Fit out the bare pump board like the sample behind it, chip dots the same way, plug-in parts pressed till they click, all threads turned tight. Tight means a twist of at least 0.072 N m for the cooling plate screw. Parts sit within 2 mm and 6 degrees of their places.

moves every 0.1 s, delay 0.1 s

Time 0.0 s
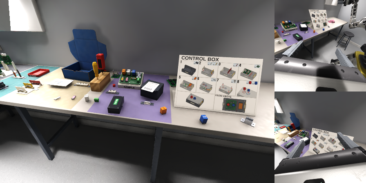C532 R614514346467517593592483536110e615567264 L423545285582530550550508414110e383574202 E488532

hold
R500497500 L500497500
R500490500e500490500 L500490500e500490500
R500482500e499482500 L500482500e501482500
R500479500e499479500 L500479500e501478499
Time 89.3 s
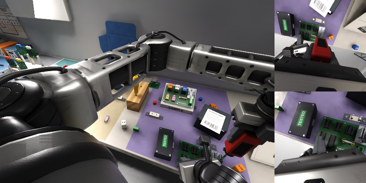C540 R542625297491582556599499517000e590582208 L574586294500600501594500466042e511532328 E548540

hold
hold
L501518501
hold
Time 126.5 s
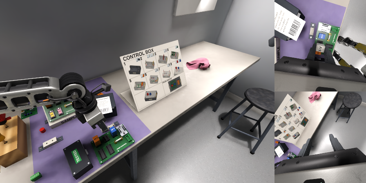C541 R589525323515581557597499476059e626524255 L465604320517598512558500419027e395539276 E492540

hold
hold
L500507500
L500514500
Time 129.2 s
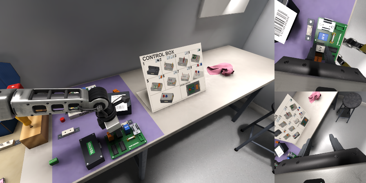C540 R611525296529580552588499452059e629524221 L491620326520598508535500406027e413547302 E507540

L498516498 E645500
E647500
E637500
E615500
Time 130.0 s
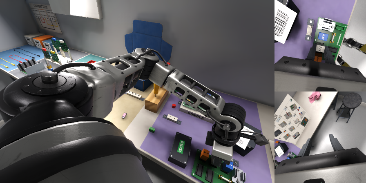C540 R623525180559580509515499401059e575524121 L573620294519598489447500415027e506547340 E560540

hold
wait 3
L498509500
L500503500
L500501500
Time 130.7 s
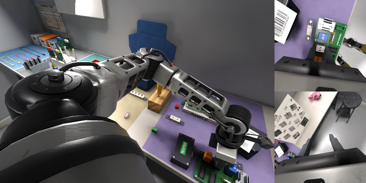C541 R623525179559581508514499401059e573524120 L573619293518598489446500416027e507547340 E560540

L500501500500500501510
hold
L500500499
L500495500
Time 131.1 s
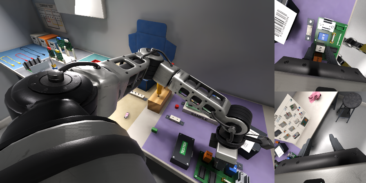C541 R623525179559581508514499401059e573524120 L573620293517598489446500416037e507547340 E560540

L499488501
L496482505500499500500
L492479510501497500500
L484486521502493500500
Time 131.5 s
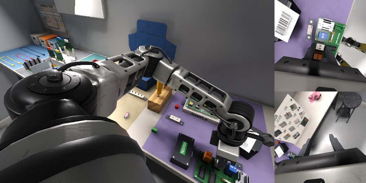C541 R623525179559581508514499401059e573524120 L571613295518598490448500415037e505544342 E560540

L474495533503489500500
L467500540505486499500
L463501542506485498500
L461501541506484498500e454492509
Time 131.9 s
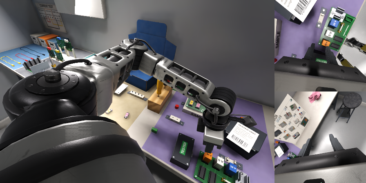C541 R623525179559581508514499401059e573524120 L558611311521598500466507406037e487541348 E560540

L460501540507484499500
L459500539507485499500
L457500537506485499500
L456501535505485500500
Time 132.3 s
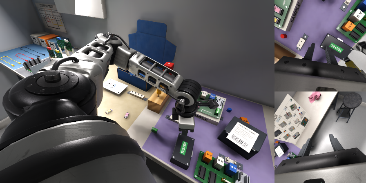C541 R623525179559581508514499401059e573524120 L542611326521597513486516402037e465538349 E560540

L456501533504485500491
L455500531502485501500
L453500529501485502500
L452501526499485502500
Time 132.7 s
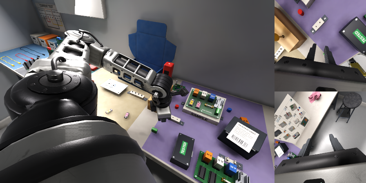C541 R623525179559581508514499401059e573524120 L520611341516596522511520403028e445534344 E560540

L451501524497485502500
L450500522495485503500
L449500520494485503500e464492476
L448501519493485503500e467493474
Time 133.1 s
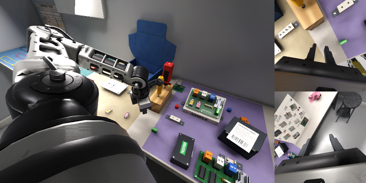C541 R623525179559581508514499401059e573524120 L501611350509598519530516406028e427530334 E560540

L447501516491485502500e472492474
L446501514490485502500e474492474
L446500513491486502500e479494476
L450500511493487502500e482495478
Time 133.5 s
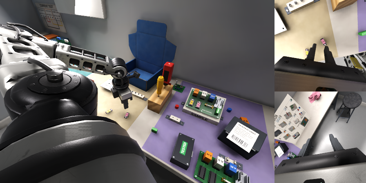C541 R623525179559581508514499401059e573524120 L475612357502600505552503415028e416527323 E560540

L457500508494488502500
L471500505497492501500
L484500503499496501500
L494501501
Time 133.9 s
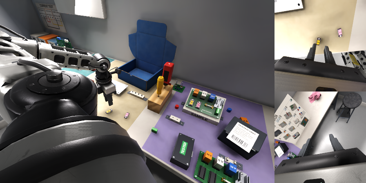C541 R623525179559581508514499401059e573524120 L462612360501600500562500422028e412525317 E560540

hold
hold
hold
L500506500
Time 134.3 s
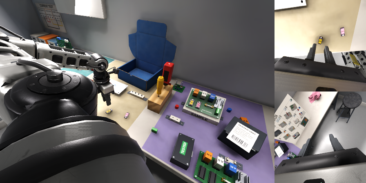C541 R623525179559581508514499401059e573524120 L461612360500600500563500422028e412525317 E560540

L500514500
L500522500
L501527500
L500526500
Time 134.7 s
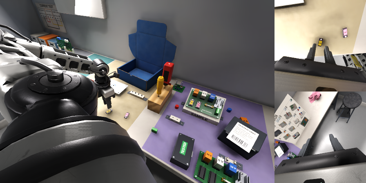C541 R623525179559581508514499401059e573524120 L461620360500600500563500422028e415526321 E560540

L500522500e508506510
L500517500e504506506
L500512500
L500506500
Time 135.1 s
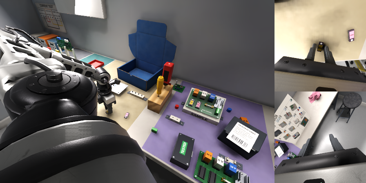C541 R623526179559581508514499401059e573524119 L461629360500600500563500422028e417529324 E560540

hold
hold
hold
L500500500500500500472
hold
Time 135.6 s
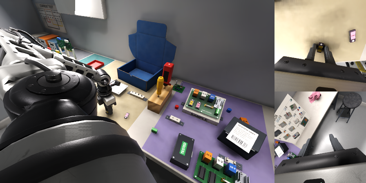C541 R623526179559581508514499401059e573524119 L461629360500600500563500422026e417529325 E560540

hold
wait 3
E492500
E468500
E435500
